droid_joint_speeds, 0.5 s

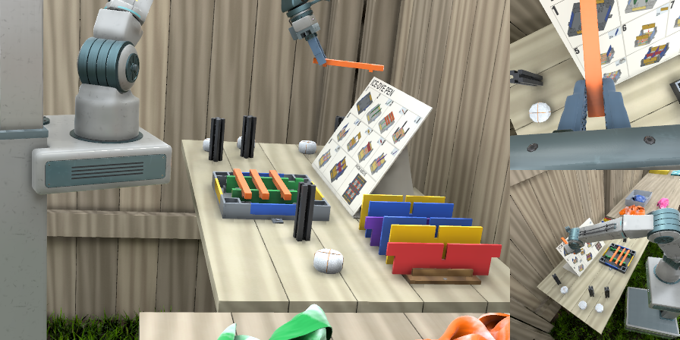R joints -44 33 -47 90 0 44 49, 665 33 305, 38 -35 -85, -68 -74 0, 15. Torso joints 544. Base. Camera -481 -1554 544, 50 82 -28, 86 -50 8

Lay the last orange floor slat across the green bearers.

[-0.14, 0.13, -0.36, 0.53, 0.05, -0.09, 0.70, 1.00, 0.000, 0.000, 0.000, 0.000]
